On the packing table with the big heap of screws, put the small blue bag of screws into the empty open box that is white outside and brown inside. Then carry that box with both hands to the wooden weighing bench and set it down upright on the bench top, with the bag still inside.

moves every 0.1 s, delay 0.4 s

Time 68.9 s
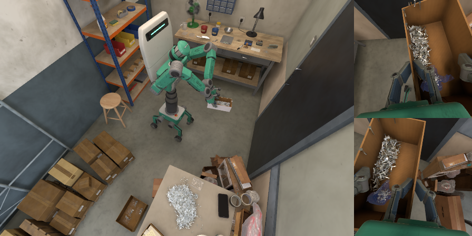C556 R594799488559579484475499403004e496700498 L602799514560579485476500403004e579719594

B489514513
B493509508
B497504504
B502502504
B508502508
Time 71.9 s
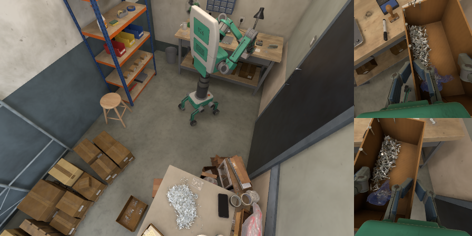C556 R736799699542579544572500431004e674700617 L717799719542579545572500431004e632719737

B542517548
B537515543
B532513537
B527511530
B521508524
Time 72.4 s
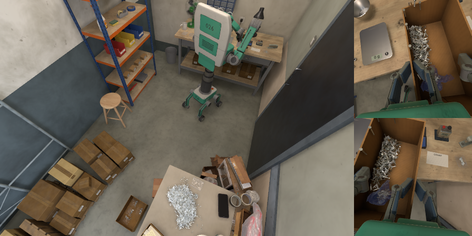C556 R739799755531579552586500449004e697700662 L716799770531579553586500449004e629719769

B515506518
B510503511
hold
hold
hold
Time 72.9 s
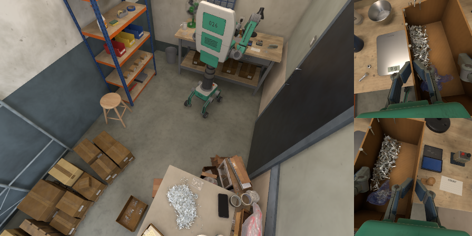C556 R735799785525579556591500459004e706700690 L710799797525579556592500460004e624719787

hold
hold
hold
hold
hold
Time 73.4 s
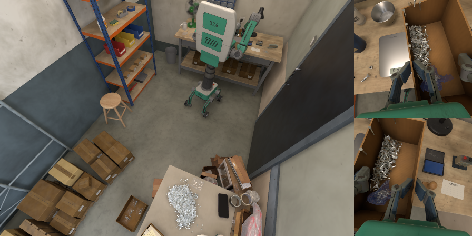C556 R734799787524579556592500461004e707700694 L710799799524579557592500461004e624719789

R499498499500500500500 L498498499500500500500
hold
L499498500
hold
R498499500
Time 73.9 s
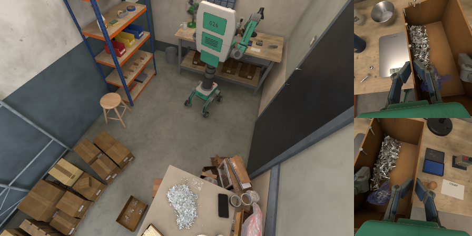C556 R735799787524579556592500461004e707700694 L710799799524579557592500461004e624719789

hold
hold
R503502508 L503502509
R509507519 L509507520
R514512529500501500500 L514511530500501499500
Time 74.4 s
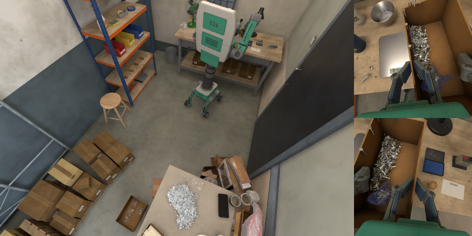C556 R735799787524579556592500461004e708700694 L710799799524579557592501461004e624719789

R516514533 L517513534
R516513534501501499500 L516513535501501499500
R515514532501502499500 L516514534501501499500
R513517530 L514517531501501499500
R511522526 L512521526501501499500
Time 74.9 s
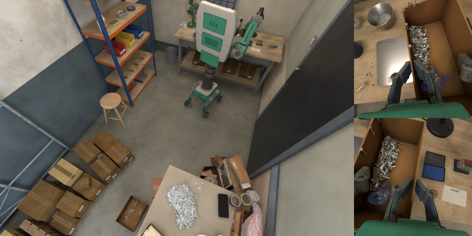C556 R740804797524580556592500460004e714706699 L715804809524579556592500460004e626724792

R507526516 L507525516
R502527506 L502526506
R499522500e494515515 L499522500
R498517498 L498516499
R498512498 L498512499
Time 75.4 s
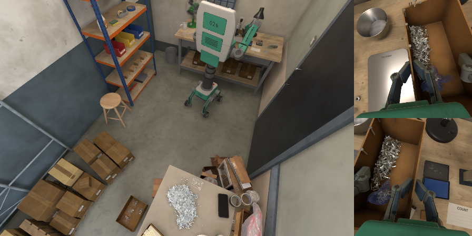C556 R748815813526579555591500458004e723723711 L724815826526579556591500458004e631737798

R498510498 L499510499
R499505499 L499504499500500500500
R498501499 L498500499
R498499499499500500500
hold
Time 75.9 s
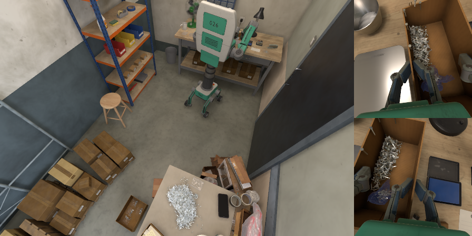C556 R748826814526579556591500458004e720729718 L725827827526578556591500458004e634745798

hold
hold
hold
R498500499
R497500499
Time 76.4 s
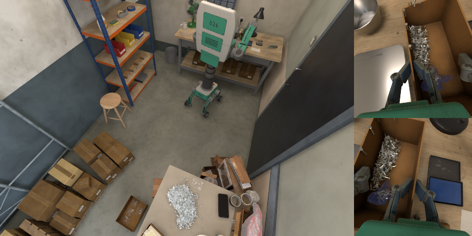C556 R749827814526579556591500458004e719730719 L725827827526578557591500458004e634745798

hold
hold
R498500499500500500536 L499500499499500500536
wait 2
L499500500
hold
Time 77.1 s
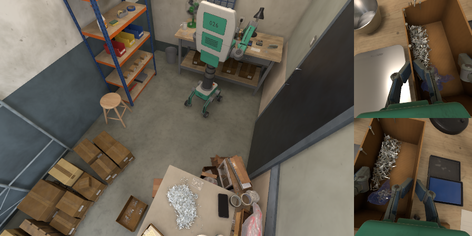C556 R748827814526579555591500457004e720730719 L725827826526578557591500458004e634745798

hold
hold
hold
R497492497 L498492497
R495482493 L496482493
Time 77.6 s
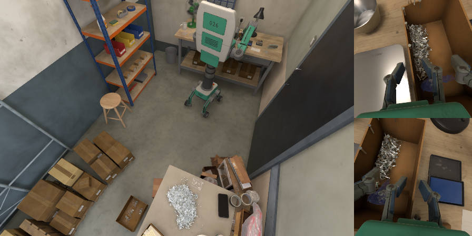C556 R748828814526579555591500457041e719730719 L725828827526579556591500458042e634746799

R494472488 L493472489
R493466485 L490466486
R491464480 L485464485
R489464475 L479464485
R488465471 L473464484
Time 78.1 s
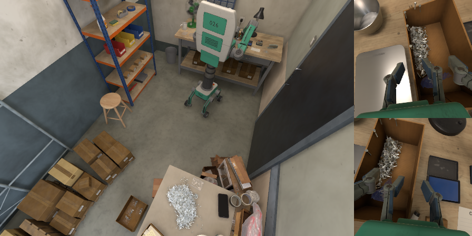C556 R747823812526579556590500457042e719727717 L724823825526579556591500458042e633743798

R487466469 L468466484
R487468468e497475469 L467468484
R487469468e498478468 L467469485
R489473472e501483471 L471473487
R492480479e503489477 L478480490
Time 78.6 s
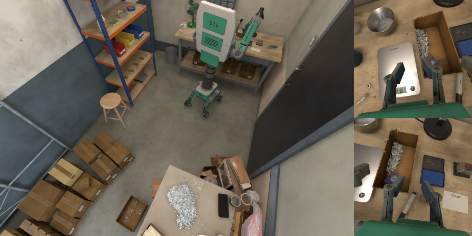C556 R742804799526579556590500457042e716711704 L713804817527578556590500457042e624727798

R495488487e505495487 L487487495
Re505500495 L494494498
R499498499
hold
hold
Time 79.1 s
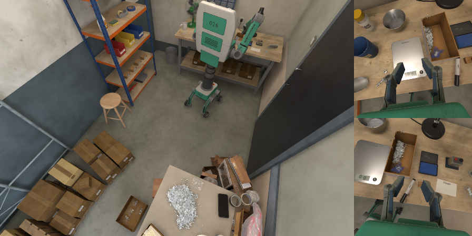C556 R737790785526579556591500458042e712698687 L698790810527578556590500457042e609714798

hold
hold
R500498500
hold
hold
hold
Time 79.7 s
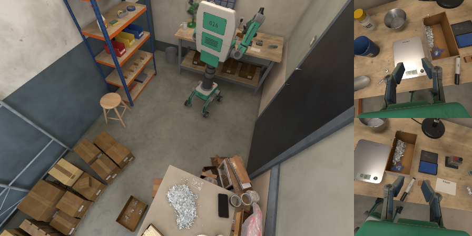C556 R736790784526579555591500457042e713698685 L697790810526579556591500458042e607713797

hold
hold
hold
hold
hold
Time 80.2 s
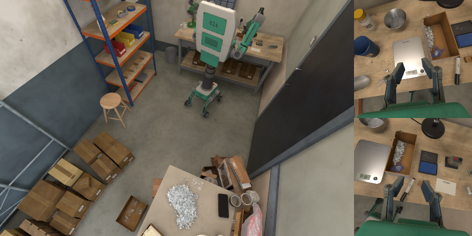C556 R737789785526579555591500457042e713698685 L698790810526579556591500458042e607713797

hold
hold
hold
hold
hold
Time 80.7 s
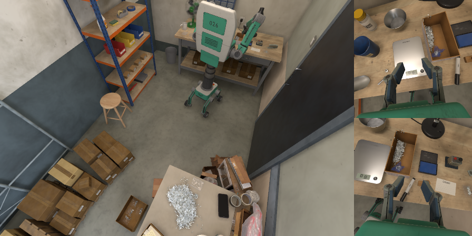C556 R737789785526579555591500457042e713698685 L698790810526579556591500458042e607713797

done
